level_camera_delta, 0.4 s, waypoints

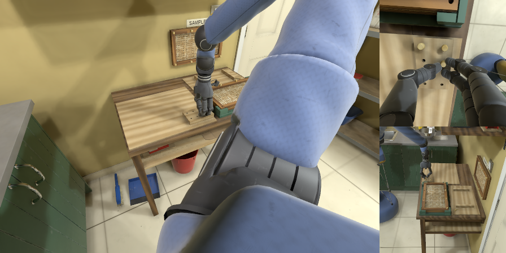R 63 527 698, -1 100 0, 44 0 -90, 2, tips 0 -13 176, 15 14 178, -15 7 177. Base. Head -63 42. Camera 582, 0 67 74, 100 0 0

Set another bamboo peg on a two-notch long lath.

R501495501500499499498t500506498i500492497m500498499 E503500
